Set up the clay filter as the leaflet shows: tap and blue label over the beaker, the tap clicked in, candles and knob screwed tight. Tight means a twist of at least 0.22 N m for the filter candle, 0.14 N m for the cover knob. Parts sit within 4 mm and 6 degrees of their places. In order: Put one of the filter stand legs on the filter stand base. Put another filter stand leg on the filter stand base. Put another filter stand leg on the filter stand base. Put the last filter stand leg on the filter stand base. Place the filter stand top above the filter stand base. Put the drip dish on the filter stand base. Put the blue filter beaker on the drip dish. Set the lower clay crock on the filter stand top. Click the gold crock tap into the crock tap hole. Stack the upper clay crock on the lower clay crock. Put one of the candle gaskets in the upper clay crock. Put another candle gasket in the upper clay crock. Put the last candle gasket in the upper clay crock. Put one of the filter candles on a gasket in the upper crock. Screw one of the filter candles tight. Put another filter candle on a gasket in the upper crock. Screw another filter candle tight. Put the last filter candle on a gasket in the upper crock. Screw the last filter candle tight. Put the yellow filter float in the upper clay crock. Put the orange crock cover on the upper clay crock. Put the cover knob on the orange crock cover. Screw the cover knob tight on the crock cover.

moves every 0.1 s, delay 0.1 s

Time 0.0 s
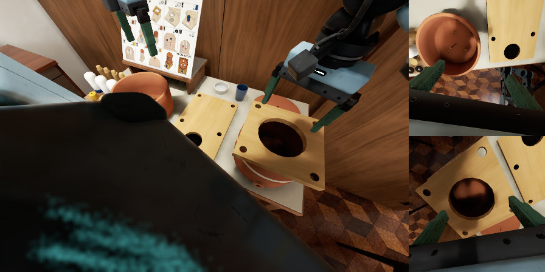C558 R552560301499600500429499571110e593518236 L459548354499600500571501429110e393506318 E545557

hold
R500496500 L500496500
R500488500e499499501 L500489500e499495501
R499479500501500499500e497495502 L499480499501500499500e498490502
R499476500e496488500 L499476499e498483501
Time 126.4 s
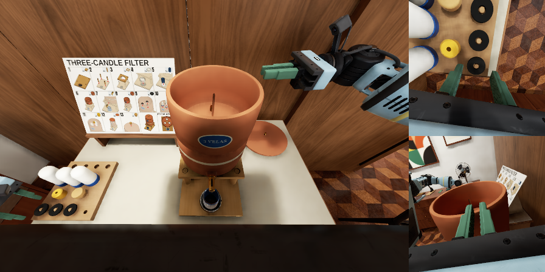C551 R541539332400505498498500600011e634546266 L358627274512599498486500401050e359546203 E500551

L500511501
L500517501
L501520500
L501518500
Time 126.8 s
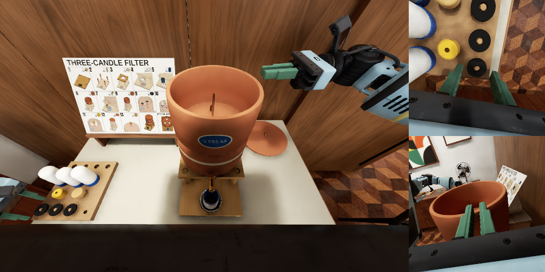C551 R541539332400505498498500600011e634545266 L358632274512599498486500401050e358546205 E500551

L500511500
L500506500
hold
hold
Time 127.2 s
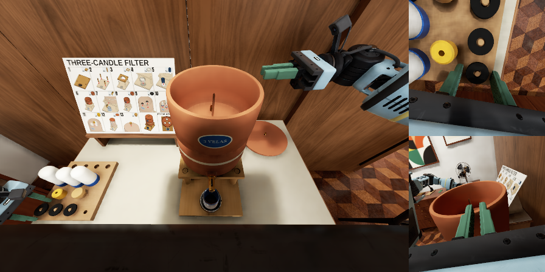C551 R541539332400505498498500600011e634545266 L358638274512599498486500401050e358546208 E500551

L500500500500500500478
hold
hold
hold
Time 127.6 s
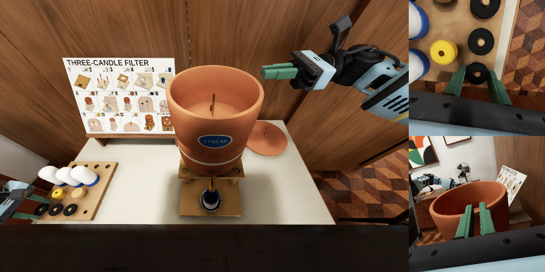C551 R541539332400505498498500600011e634545266 L358638274512599498486500401039e358546208 E500551

L500498500
L500491500
L501482500
L507473502
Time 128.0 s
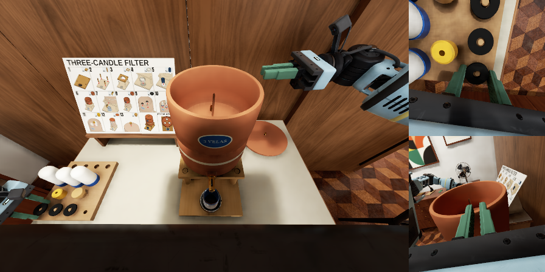C551 R541539332400505498498500600011e634545266 L358636274512599498486500401039e358546207 E500551

L514467504500501500500e502501488
L525465506e502501493
L534466509e500501499
L540469510e499500506
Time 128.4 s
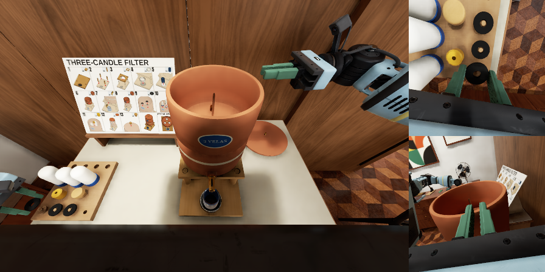C551 R541539331400505498498500600011e634545266 L364622276512599499485501401039e359545202 E500551

L542470512500501499500e499499511
L542470511500502499500e497499516
L542470511
L542469511
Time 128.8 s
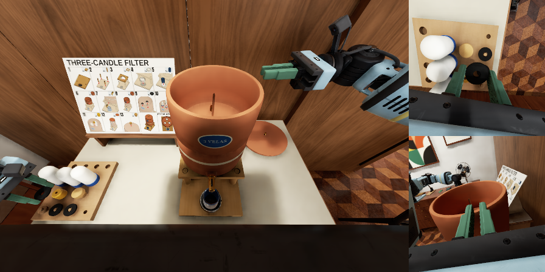C551 R541540332400505498498500600011e634546266 L382608280512599499484500401039e358546207 E500551

L542470510499501499500
L541470511
L541470511500501500500
L542470511500501500500
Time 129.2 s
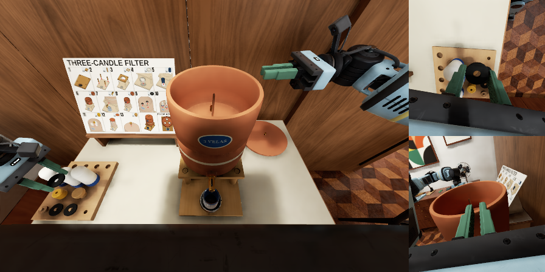C551 R541540332400505498498500600011e634546266 L401595285512599498483500401039e357543219 E500551

L542470511500501499500
L542470511500501499500
L542470511
L541470511499502500500e514480545
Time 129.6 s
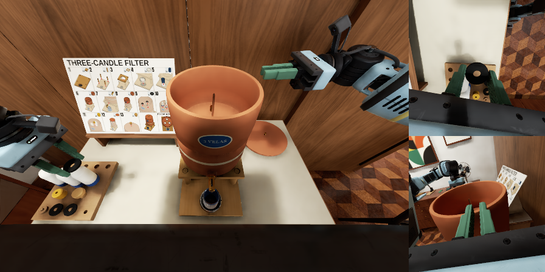C551 R541540332400505498498500600011e634546266 L420581290512599499482501402039e359539237 E500551

Re500500500 L541470511e518476543
L542470511500501499500e521477540
L542470511e525478539
L542469511e529475537
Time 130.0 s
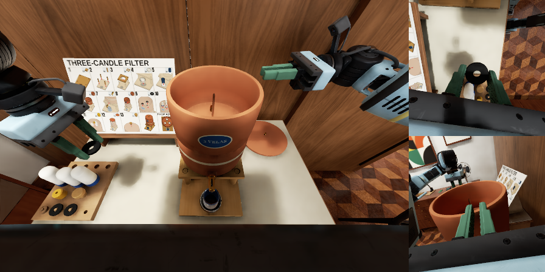C551 R541540332400505498498500600011e634545266 L440566296512599498480500402039e371526260 E500551

L541470511500501500500
L541470511
L542470511500501499500
L542470511e538476525
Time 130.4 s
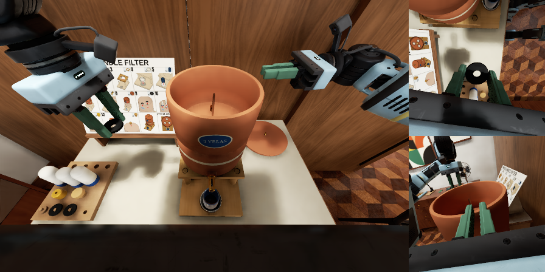C551 R541539331400505498498500600011e634545266 L457554300512599498479500402039e381518272 E500551

L542472511500501500500e539475521
L544478511501502500500e541481521
L546485512e542485519
L548492514500501499500e545488518
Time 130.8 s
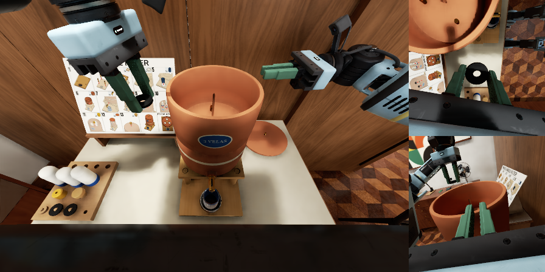C551 R541539332400505498498500600011e634546266 L476542305512599498477500403039e399508282 E500551

L550497514500501499500e546492517
L550502513e545496515
L549507513501501499500e546499513
L546515513e544504512
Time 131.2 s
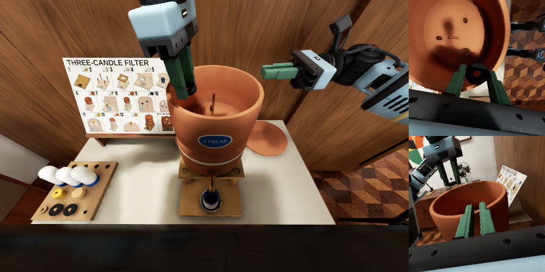C551 R541539332400505498498500600011e634545266 L498540311512599497476500403039e420504289 E500551

L542523512501501500500e537509510
L534532509e530514510
L525538507500501499500e520517509
L516536505
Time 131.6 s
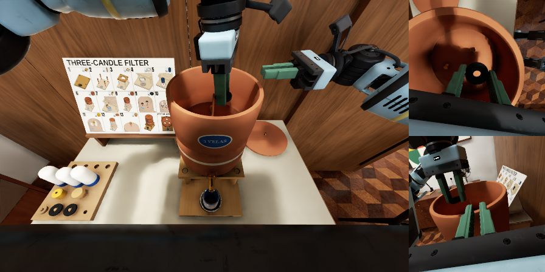C551 R541539332400505498498500600011e634546266 L518552316512599497474501403039e439510295 E500551

L511528503
L505515502
hold
hold
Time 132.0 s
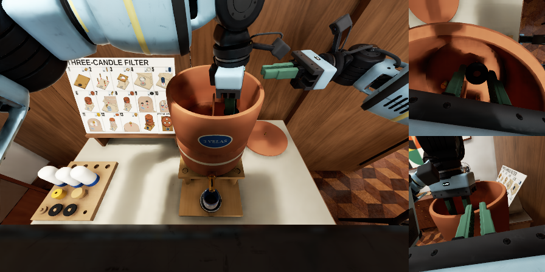C551 R541539331400505498498500600011e634545266 L522561317513599497473501404039e441513296 E500551

hold
L500504499
L500509499
L500514499
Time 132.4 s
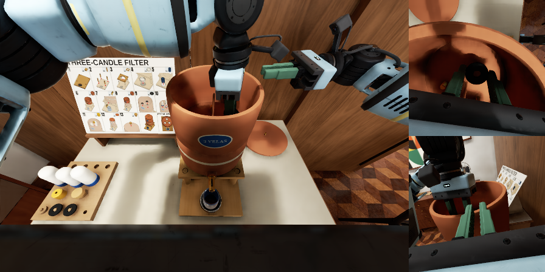C551 R541539331400505498498500600011e634545266 L522563317513599497473501404039e441514297 E500551

L500516499
L500516499
L500515499
L500513500
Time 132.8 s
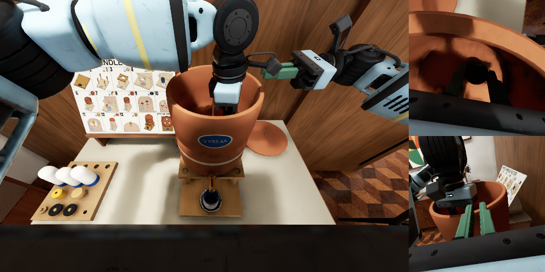C551 R541539331400505498498500600011e634545266 L522570316513599497473501404039e440518298 E500551

L500511500
L500510500e499500500
L500508500
hold
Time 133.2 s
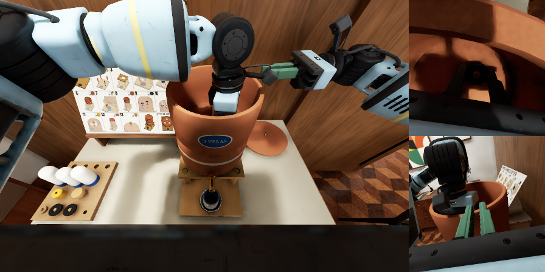C551 R541539331400505498498500600011e634545266 L522574316513599497473501404039e440519298 E500551

hold
hold
L500500500500500500510
L500500500500500500507
hold
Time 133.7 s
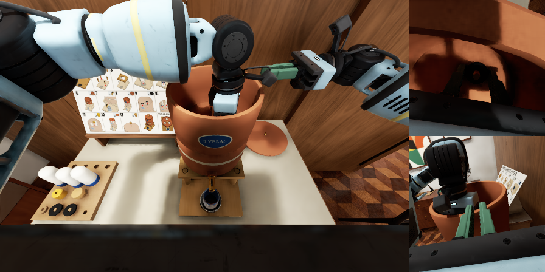C551 R541539332400505498498500600011e634545266 L522575316513599497473501404048e440519298 E500551

hold
L500495500
L500486500
L499474500500500500504
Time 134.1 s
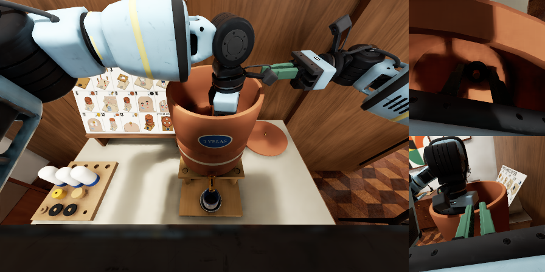C551 R541539332400505498498500600011e634545266 L522573316513599497473501404046e440519298 E500551

L498465499
L494459498500499500500
L489456497500498500500e493477491
L482457495500496500500e485476489
